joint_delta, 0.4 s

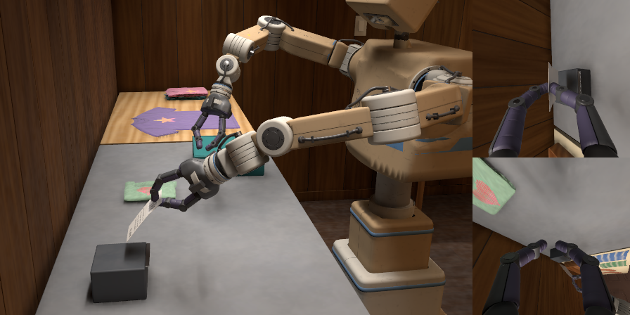R joints 112 26 -110 90 -46 8 20, 532 -105 193, 35 42 -84, -77 64 0, 13, tips 0 -15 146, 0 14 146. L joints 98 45 -111 75 -18 5 115, 663 277 195, 72 -43 -55, -60 0 -80, 0, tips 0 4 145, 0 -7 146. Torso joints 460. Base. Camera 659 1309 628, -14 -94 -32, -99 15 0

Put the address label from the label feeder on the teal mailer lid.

R500500500499500500500501t500500500i500500500 L515545518661480389524501t500481489i500529482 B500500500
